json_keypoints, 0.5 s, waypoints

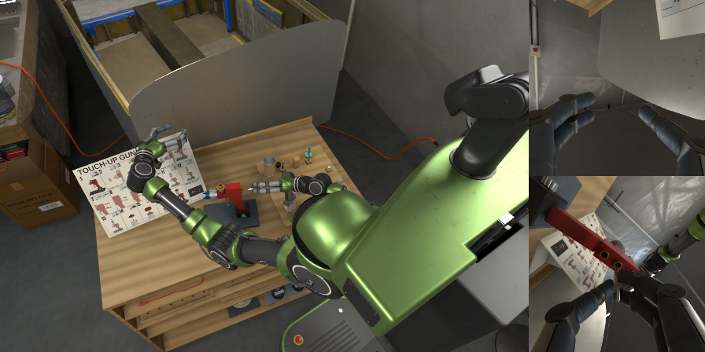R 561 106 1052, 40 91 7, -67 24 70, 0, tips 0 -9 145, 12 9 147, -12 3 145. L 792 285 1248, 42 -90 -11, 91 42 -4, 51, tips 0 34 145, 12 -33 146, -12 -34 146. Base. Camera -84 457 2066, 52 -32 -79, -53 -85 -1
{"right": {"points": [512.9, -3.4, 1044.1, 567.4, 103.9, 1044.9, 554.0, 108.8, 1059.0], "thumb": [0.0, -8.6, 145.3], "index": [11.5, 8.7, 146.5], "middle": [-11.5, 3.0, 144.7]}, "left": {"points": [741.6, 392.9, 1261.3, 823.6, 299.5, 1247.0, 759.7, 269.7, 1249.8], "thumb": [0.0, 34.1, 145.0], "index": [11.5, -33.3, 146.3], "middle": [-11.5, -33.7, 146.3]}, "base": [0.0, 0.0, 0.000]}

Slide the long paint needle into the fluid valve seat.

{"right": {"points": [518.4, 5.4, 1044.3, 573.0, 112.7, 1045.1, 559.7, 117.6, 1059.2], "thumb": [0.0, -3.0, 143.1], "index": [11.5, 0.3, 143.2], "middle": [-11.5, 2.4, 144.5]}, "left": {"points": [741.5, 392.8, 1261.4, 823.5, 299.4, 1247.1, 759.7, 269.6, 1249.8], "thumb": [0.0, 33.8, 145.0], "index": [11.5, -33.7, 146.3], "middle": [-11.5, -33.4, 146.4]}}
